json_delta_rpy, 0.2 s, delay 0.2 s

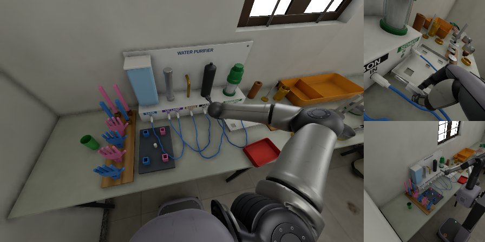R 522 -323 76, 38 0 -92, 1 -100 0, 4, tips 13 27 105, 13 49 106, 6 38 53, -8 35 47. Base. Head -11 53. Camera 124 -18 623, 59 -11 -80, -19 -98 0

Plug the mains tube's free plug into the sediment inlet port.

{"arm": {"position": {"x": 0.1, "y": 0.6, "z": 0.2}, "grip": 0.00}, "base": {"forward": 0.5, "left": -17.6, "turn_left": -0.1}}
